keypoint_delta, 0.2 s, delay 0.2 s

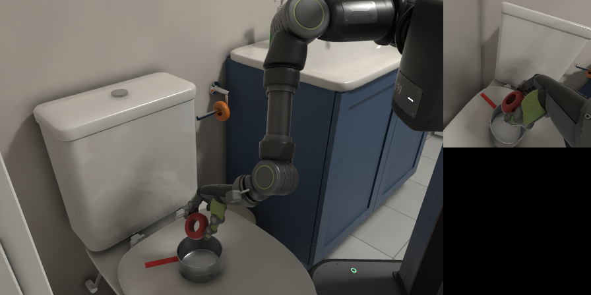R -53 536 594, -42 88 -21, -58 -8 81, 49, tips 17 17 113, 26 83 113, 7 83 114, -12 48 56, -26 45 51. Camera 674, -1 50 86, 100 1 0

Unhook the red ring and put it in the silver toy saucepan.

R497548503491499510508501487t502515498i499492501m500495500r500500500l500500500
